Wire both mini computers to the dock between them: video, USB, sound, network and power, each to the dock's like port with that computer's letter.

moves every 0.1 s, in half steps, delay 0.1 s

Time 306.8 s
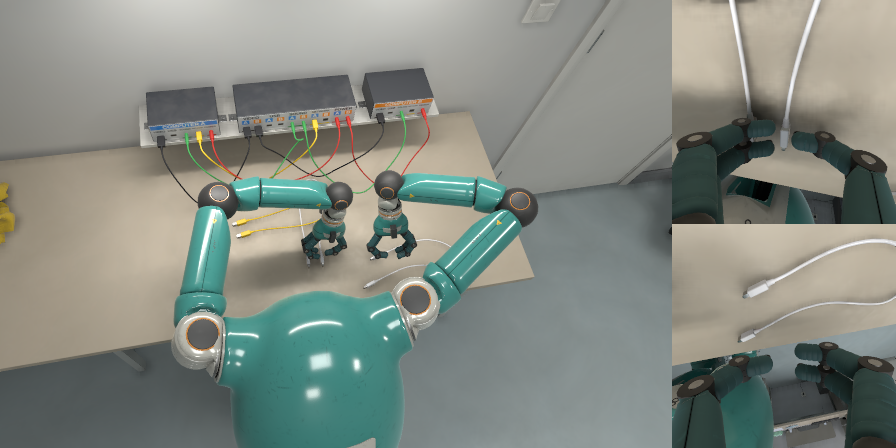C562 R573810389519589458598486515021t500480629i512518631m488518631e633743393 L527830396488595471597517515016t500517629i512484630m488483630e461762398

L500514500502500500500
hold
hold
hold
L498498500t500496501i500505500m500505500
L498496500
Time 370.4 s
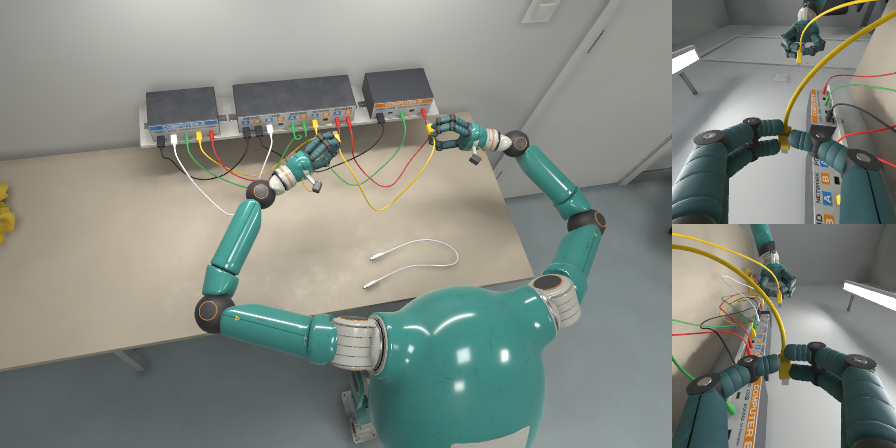C562 R592761456400495504506400501005t500488630i512508630m488512631e704788408 L532759443578486561512599508005t500513631i512492632m488489632e464785338

R501514506 L501514506
R501534515500502500500 L501534515e513538513
R500562527500504498500 L498562528e528570522
R502580537502504498500 L496580538500502500500e545590530
R501584543502504498500 L496586544e553590536
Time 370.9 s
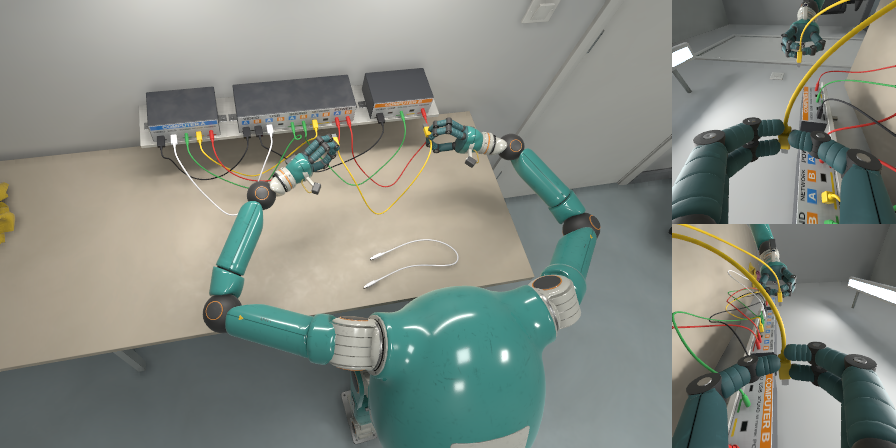C562 R592773462400495506505400500005t500488630i512508630m488512631e702795407 L531771449579486560512599508005t500513631i512492632m488489632e470799343

R500576549502504498500 L495580550
R494554556 L492556558
R492528558500502500500 L491530559500500500500
R492512547 L492514547t500478483i500518488m500520487
R494504529e480490516 L494506529t500479484i500517488m500519488
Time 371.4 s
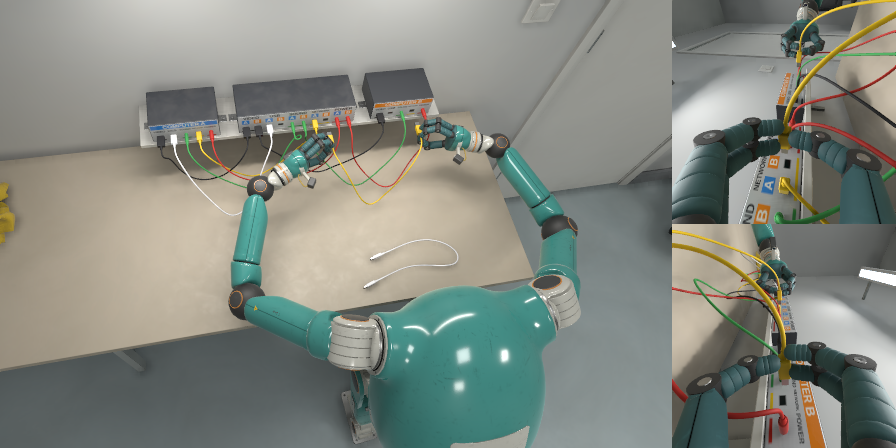C562 R591786475400495508505400499005t500488630i512508630m488512631e693802409 L530784462579485559512599508005t500513631i512492632m488489632e479808353

R497500514 L497500514
hold
R500502500
hold
hold
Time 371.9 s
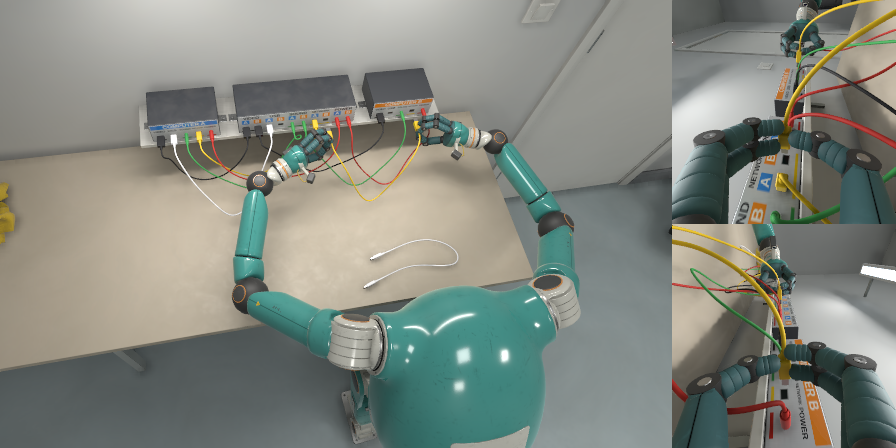C562 R590786477400496508504400499005t500488630i512508630m488512631e690801411 L529784465579486560512599508005t500513631i512492632m488489632e481808357

hold
hold
hold
hold
hold
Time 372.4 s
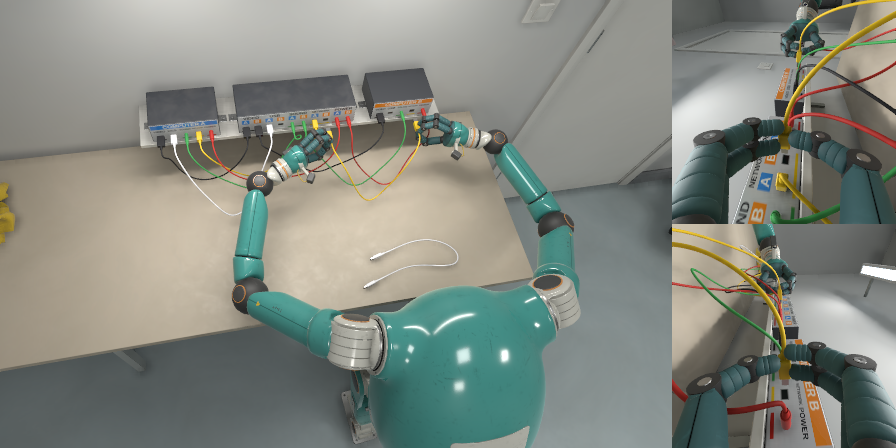C562 R590786477400496508504400499005t500488630i512508630m488512631e690801411 L529784465579486560512599508005t500513631i512492632m488489632e481808356

hold
hold
hold
hold
hold
hold
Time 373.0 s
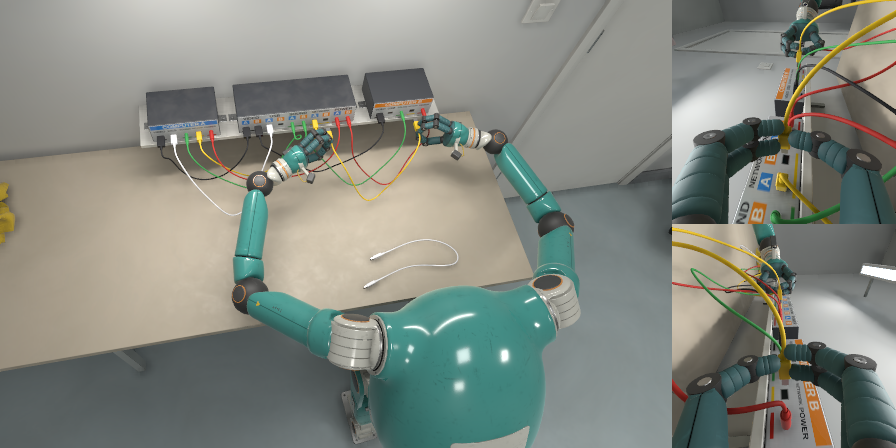C562 R590786477400496508504400499005t500488630i512508630m488512631e690801411 L529784465579486560512599508005t500513631i512492632m488489632e481808356

R498500508 L498500508
R499500514 L497500516500502502500
R497500522500498502500 L495502521
R496500526 L494502525497502503500
R494500525500498502500 L494502525
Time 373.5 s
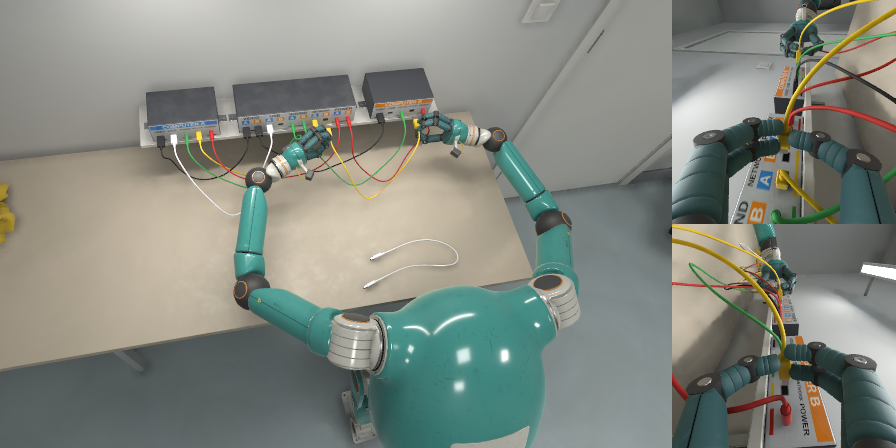C562 R589786481400495507505400499005t500488630i512508630m488512631e685800414 L529784469580487559511599508005t500513631i512492632m488489632e483806361

R495500523 L495500521500500502500
R496502520 L496500520
R496500518 L496498518
R497500514 L497500514
R499498512 L497502514t500478483i500518488m500520487
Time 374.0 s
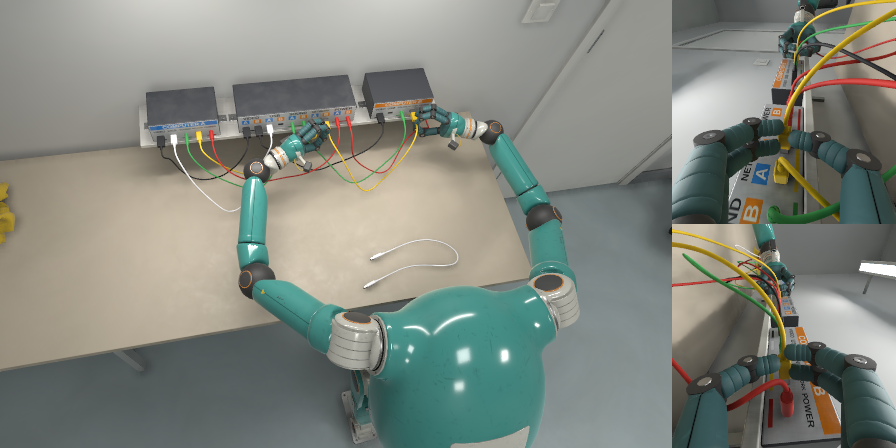C562 R588787486400494506506400500005t500488630i512508630m488512631e681799416 L528784474580488559509599507005t500513631i512492632m488489632e485804365

Lt500476480i500520486m500522485
Lt500474478i500522484m500524483
Lt500473476i500522483m500525482
hold
hold
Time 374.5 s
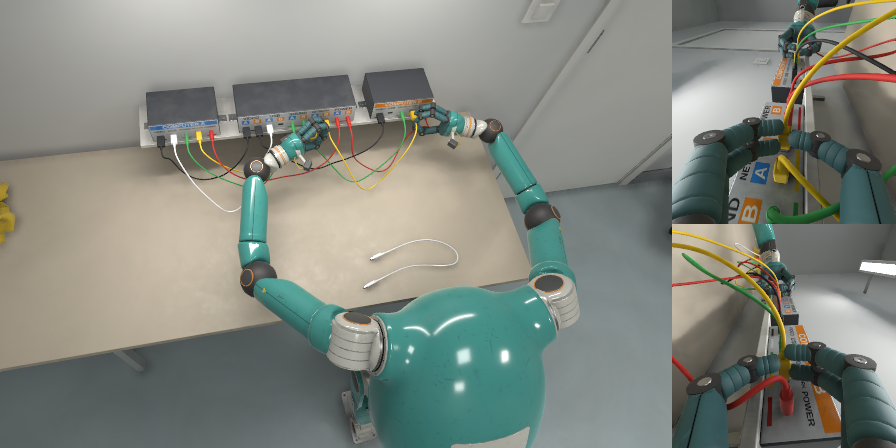C562 R588787487400495506505400500005t500488630i512508630m488512631e680799417 L527784475580488559509599507005t500513631i512492632m488489632e486804366

hold
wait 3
R499500512 L496500509
R499500516 L495500513
R498500518 L494502517
R498500520 L494502519
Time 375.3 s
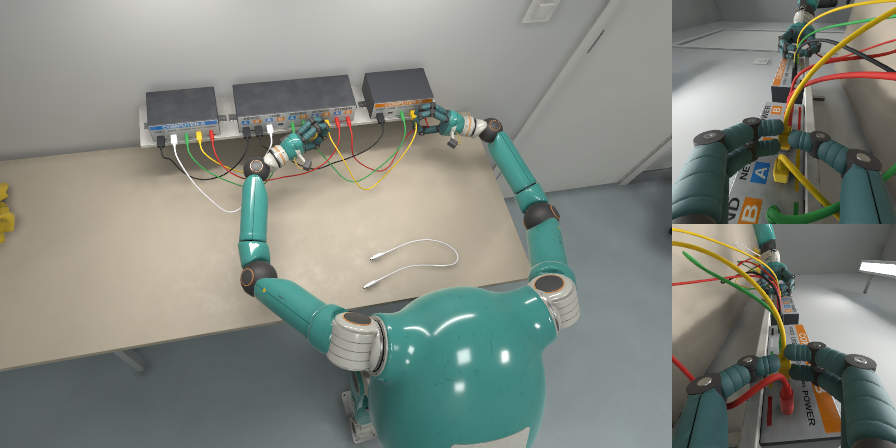C562 R588787487400495506505400500005t500488630i512508630m488512631e678798417 L527784475580488558509599507005t500513631i512492632m488489632e486804367

Le502488511
R499500514
hold
hold
hold
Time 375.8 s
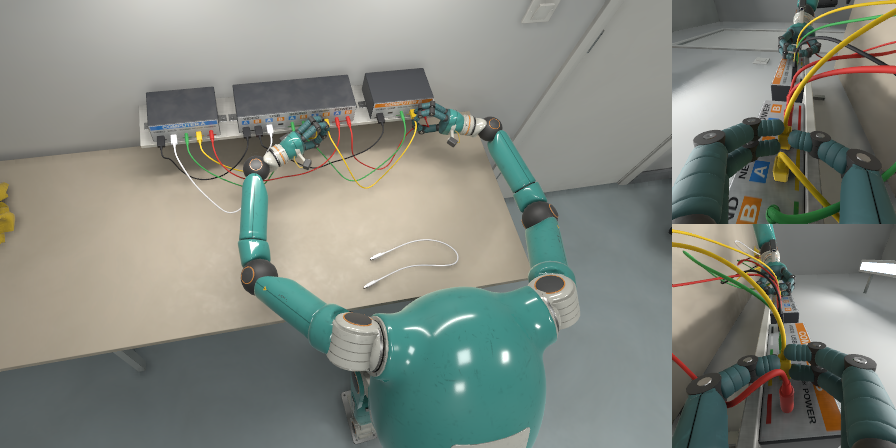C562 R588787488400495506505400500005t500488630i512508630m488512631e677798418 L527784476580488559509599507005t500513631i512492632m488489632e486803368

hold
hold
hold
hold
hold
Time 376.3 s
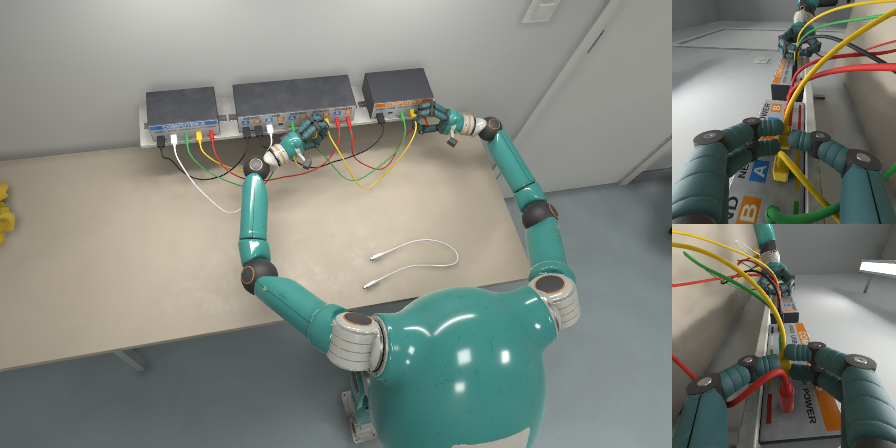C562 R588787488400495506505400500005t500488630i512508630m488512631e677798418 L527784476580488559509599507005t500513631i512492632m488489632e486803368

R498500518 L495502515
R498502520 L494502519
R497502522 L492502525
L492502529
hold
R498502520 L492502525
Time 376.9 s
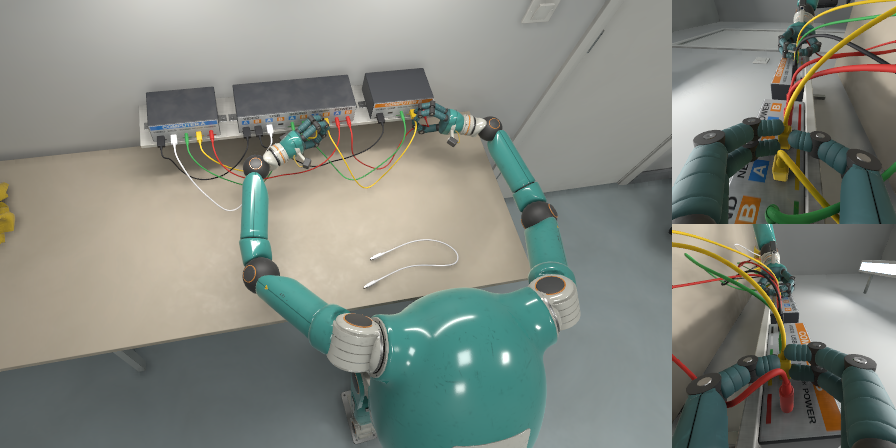C562 R588787488400495506505400500005t500488630i512508630m488512631e676798418 L527784476580488558509599507005t500513631i512492632m488489632e487802369

R499502514 L494502517
R500502508 L496502509
R501502506
L496502509
hold
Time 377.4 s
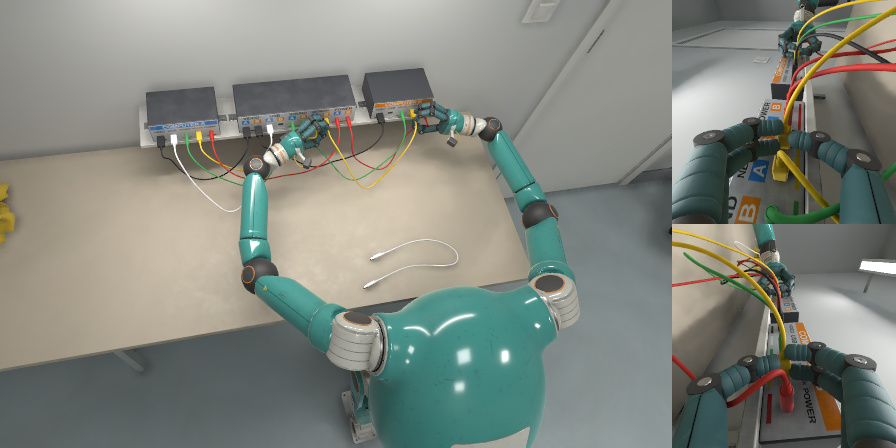C562 R588787488400495506505400500005t500488630i512508630m488512631e678798417 L527784476580488559509599507005t500513631i512492632m488489632e486803368

hold
R501502506 L496502507
R501502504 L497502505
R502502502 L498500502
R502502500 L498500500
hold
Rt500525479i500480486m500477485 Lt500475479i500521485m500523484
Lt500473476i500523483m500525482
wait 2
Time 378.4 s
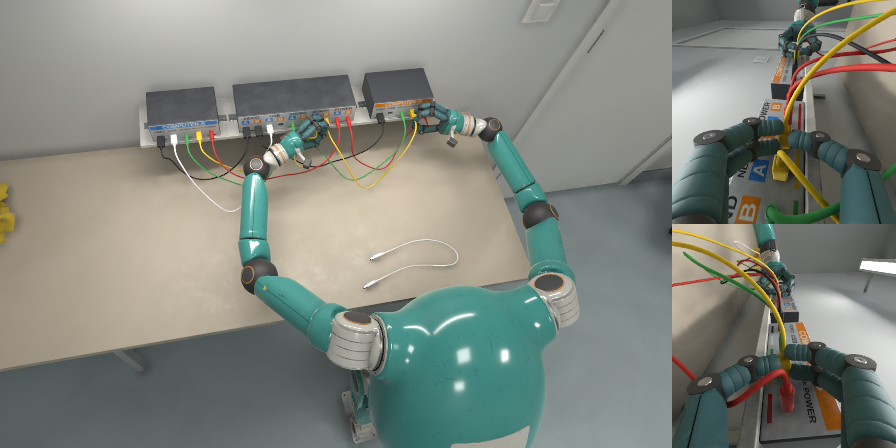C562 R588787488400494507506400500005t500488630i512508630m488512631e678798417 L527784476580488559509599507005t500513631i512492632m488489632e486803368

R501500504
R500500510
R499500512
hold
R500500508
R501500504
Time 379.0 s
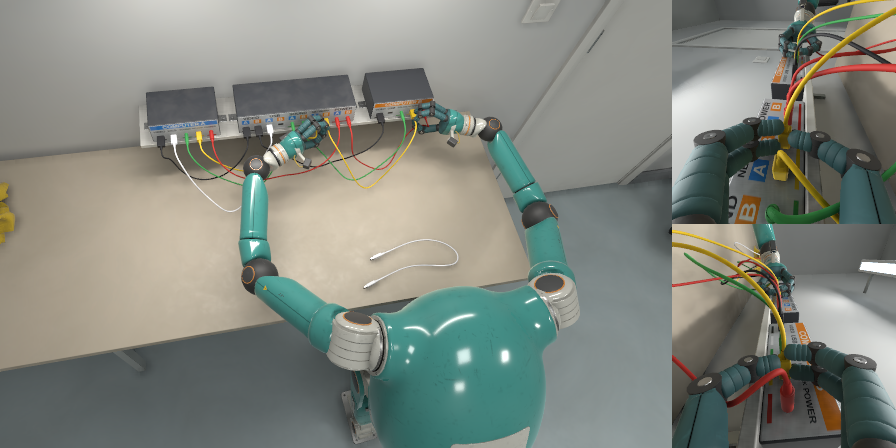C562 R588787488400495506505400500005t500488630i512508630m488512631e678798417 L527784476580488559509599507005t500513631i512492632m488489633e486803368

hold
hold
R502500502 L500502498
R502500500e508496500
R503500497
R503500495 L499500496
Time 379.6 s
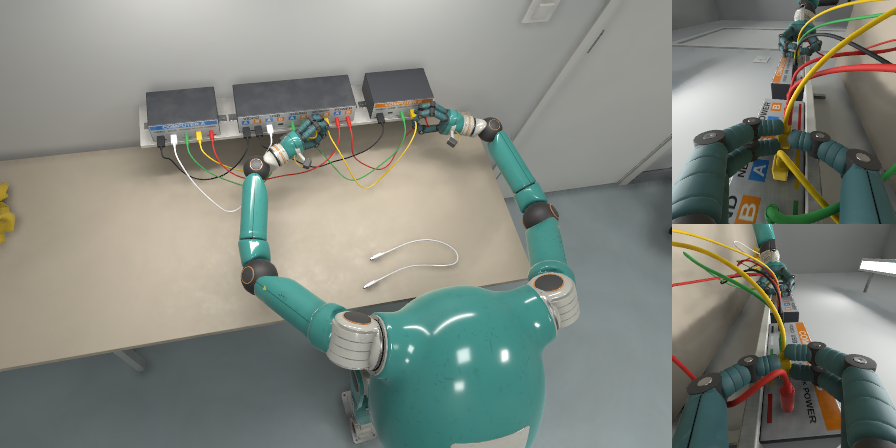C562 R588787488400494507506400500005t500488630i512508630m488512631e679798417 L527784476580488559510599507005t500512631i512492632m488489633e486803368

hold
R501500494
hold
hold
R500498498500500500500 L500498498500500500500
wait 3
R500500500 L500500500
hold
